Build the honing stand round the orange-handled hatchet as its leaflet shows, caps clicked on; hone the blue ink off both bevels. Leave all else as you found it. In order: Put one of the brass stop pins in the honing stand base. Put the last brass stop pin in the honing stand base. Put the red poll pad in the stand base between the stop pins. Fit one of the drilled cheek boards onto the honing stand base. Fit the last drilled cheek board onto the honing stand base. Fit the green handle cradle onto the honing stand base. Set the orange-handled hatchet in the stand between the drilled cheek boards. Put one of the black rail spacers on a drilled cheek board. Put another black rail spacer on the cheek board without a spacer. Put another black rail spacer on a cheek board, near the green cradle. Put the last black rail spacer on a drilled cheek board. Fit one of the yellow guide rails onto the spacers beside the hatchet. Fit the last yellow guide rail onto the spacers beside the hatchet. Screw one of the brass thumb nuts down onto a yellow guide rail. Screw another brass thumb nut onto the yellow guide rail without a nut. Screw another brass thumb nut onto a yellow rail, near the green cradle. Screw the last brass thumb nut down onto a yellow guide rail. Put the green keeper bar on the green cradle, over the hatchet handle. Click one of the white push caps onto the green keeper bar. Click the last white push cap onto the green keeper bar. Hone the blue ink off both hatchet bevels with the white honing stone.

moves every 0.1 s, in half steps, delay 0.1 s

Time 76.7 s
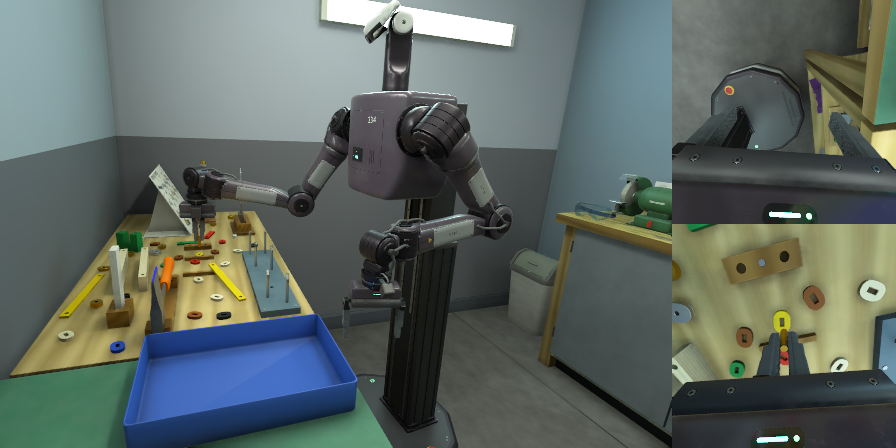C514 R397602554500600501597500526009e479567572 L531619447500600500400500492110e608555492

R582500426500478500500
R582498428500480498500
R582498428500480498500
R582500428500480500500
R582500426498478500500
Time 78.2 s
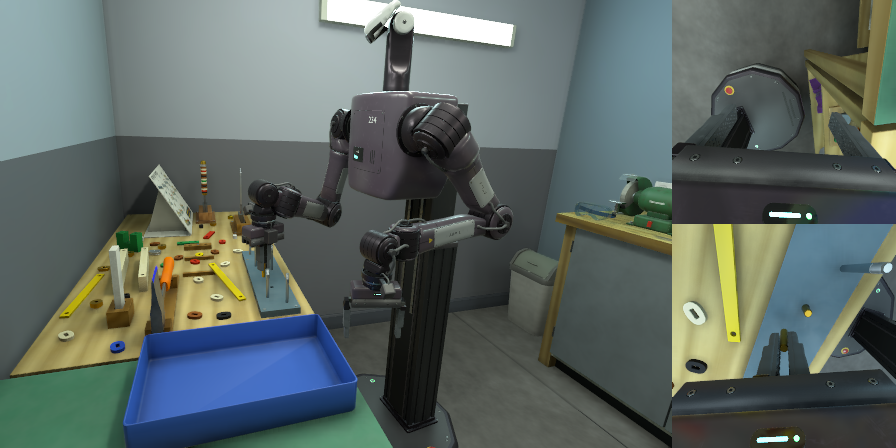C514 R461601497500600501567500575009e498574572 L531619447500600500400500492110e608555492

R525498481
hold
hold
hold
hold
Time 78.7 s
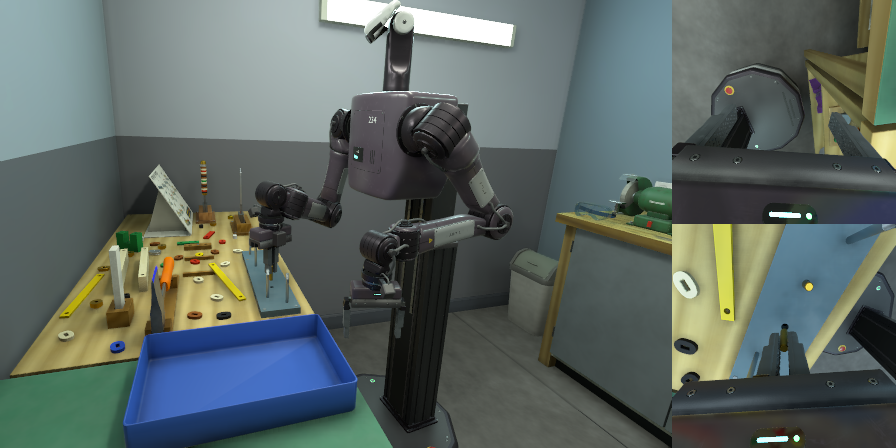C514 R463601495500600500565500576009e499574571 L531619447500600500400500492110e608555492

hold
R500498502
hold
hold
R500500502
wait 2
R502500502
R504506500
R504510500
R504510500
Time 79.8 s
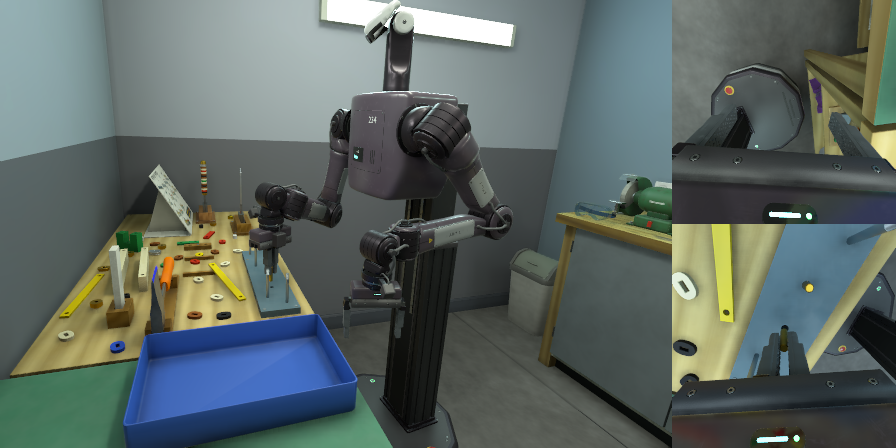C514 R463603495500600500565500576009e499574571 L531619447500600500400500492110e608555492

R504510500
R504510500
R504510500
R502510502
R502510502
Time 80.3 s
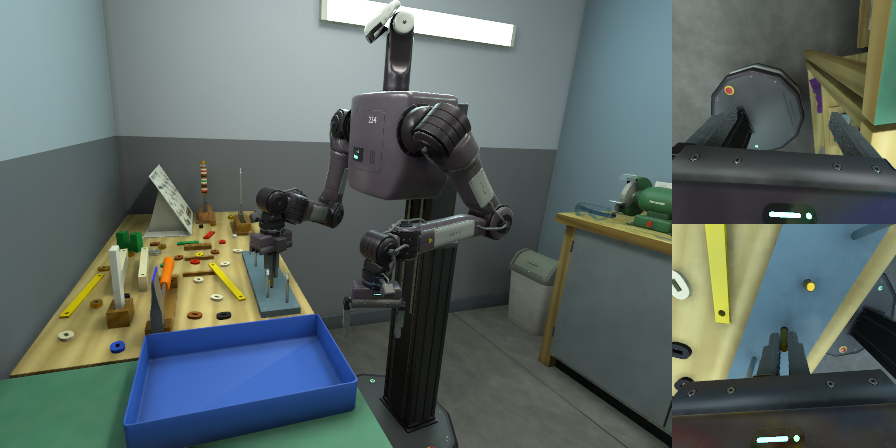C514 R464606495500600500565500576009e501575572 L531619447500600500400500492110e608555492

R502510502
R502510500
R500508500
R500508502
R502510502
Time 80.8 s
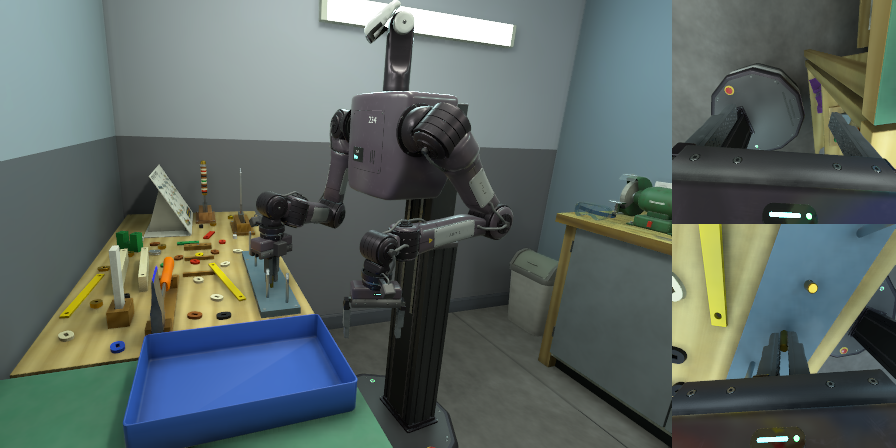C514 R464609495500600500565500576009e502575572 L531619447500600500400500492110e608555492

R502510500
R502510500
R502510502
R502506502
hold
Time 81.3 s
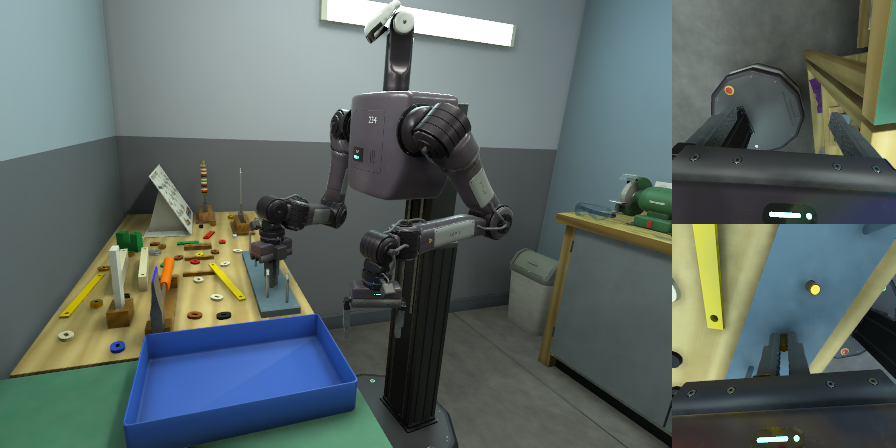C514 R464611495500600500565500576009e503575572 L531619447500600500400500492110e608555492

hold
R500500500500500500500
hold
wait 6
R502498500500500500515
hold
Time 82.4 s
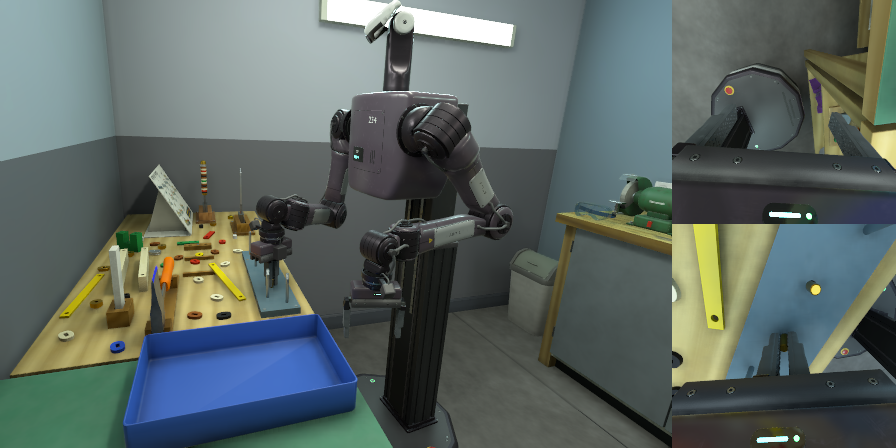C514 R464611495500600501565500576009e503575571 L531619447500600500400500492110e608555492

hold
hold
hold
hold
R500498502
R500482504
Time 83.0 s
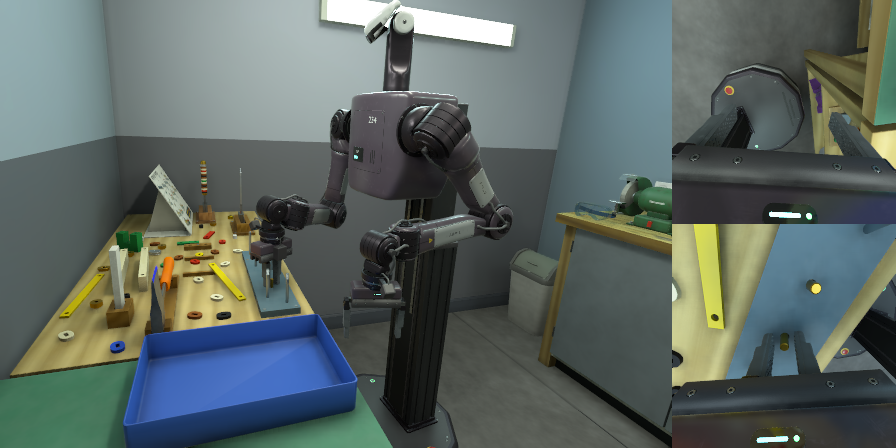C514 R464611495500600500565500576024e503575571 L531619447500600500400500492110e608555492

R498464506
R485466513500502500500
R469478522500506500500
R448488537500510500500
R429492550500514500516
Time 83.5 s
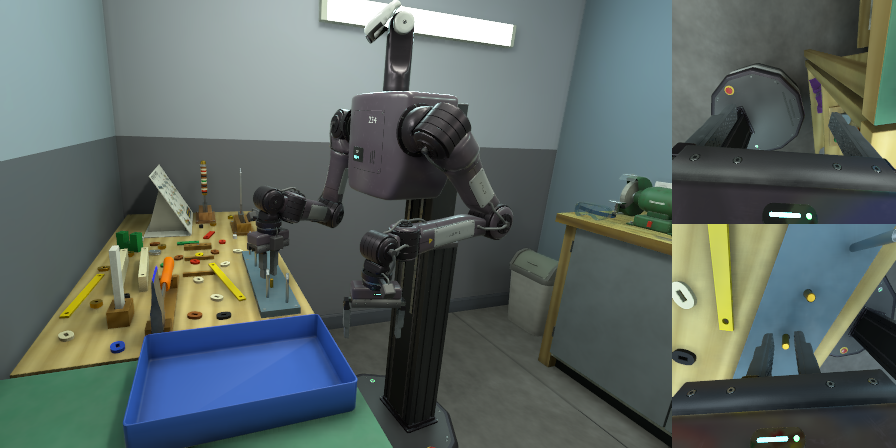C514 R459604498500600500568500574024e500574572 L531619447500600500400500492110e608555492

R419496556500514500500
R417496558500514500500
R417494560500516502500
R417492562500516502500
R420494566502516500500
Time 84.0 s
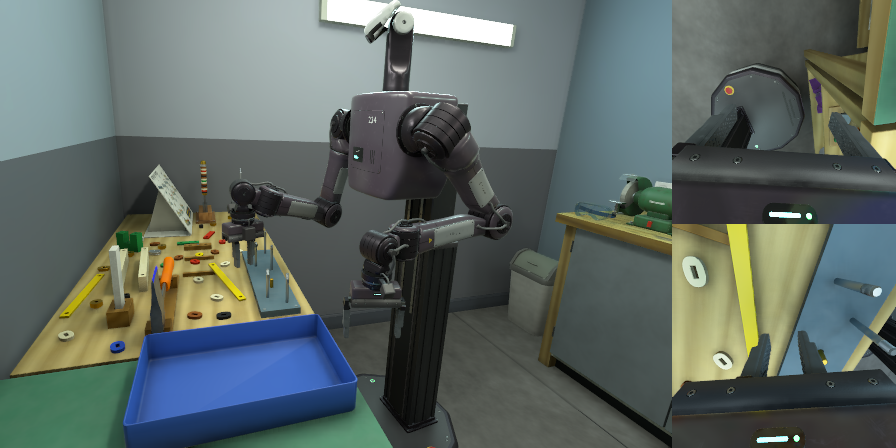C514 R436603514500600500578500563040e496574572 L531619447500600500400500492110e608555492

R424496568502516500500
R428496574500520502500
R432496578500528502500
R437496583500530502500
R441498583500528500500
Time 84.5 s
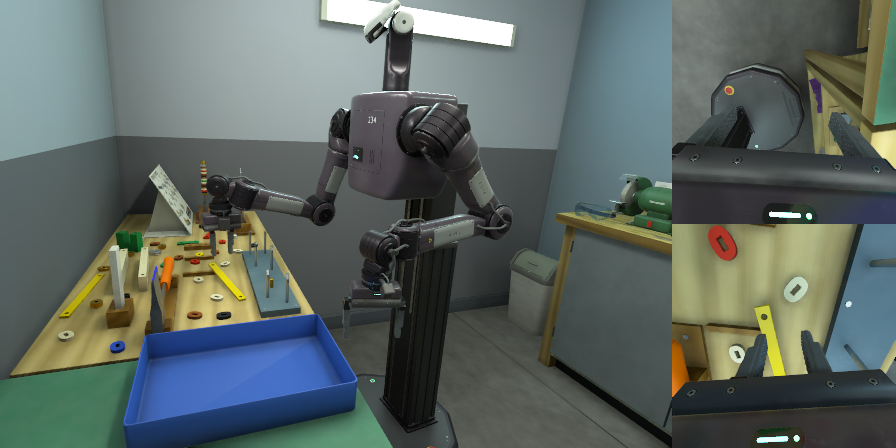C514 R415602534500600500589500546040e490572572 L531619447500600500400500492110e608555493

R443498585502528500500 L502500500
R443498587502528502500
R443498587500528502500
R447498585500530500500
R449496589502530500500
